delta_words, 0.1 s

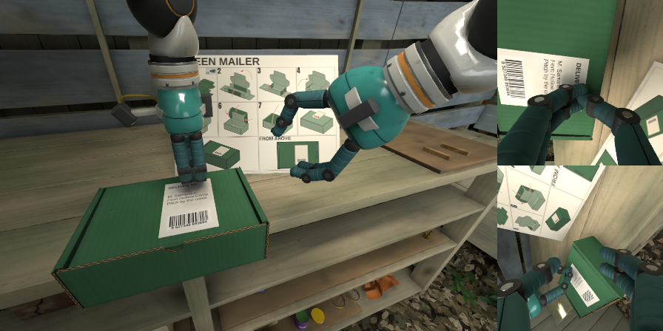R 66 133 282, -56 67 49, 50 74 -44, 50, tips 0 -34 145, 12 33 146, -12 33 147. L -95 188 290, -1 100 5, -33 -5 94, 0, tips 0 5 144, 12 1 145, -12 -1 145. Base. Head -20 30. Camera 1060, 0 50 87, 100 0 0

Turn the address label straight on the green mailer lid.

R right 0t500500500i500500500m500500500 L right 9 down 3 near 36 tipnear 1t500490495i500505497m500505497 B500500500
